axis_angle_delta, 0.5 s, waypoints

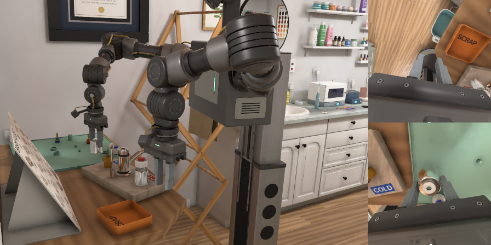R 500 -273 83, 0 0 -100, 43 -90 0, 47. L 401 375 165, 0 0 -100, 43 -90 0, 28. Base. Camera 663 1221 550, -34 -91 -24, -94 34 3

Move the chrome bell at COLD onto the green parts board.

right position: 0.0 -0.2 -3.6; rotation: -0.44 -0.86 -0.26 0.3; gripper: 3.7
left position: 0.0 0.0 0.0; rotation: -0.42 0.91 -0.02 0.1
base: 0.0 0.0 0.0
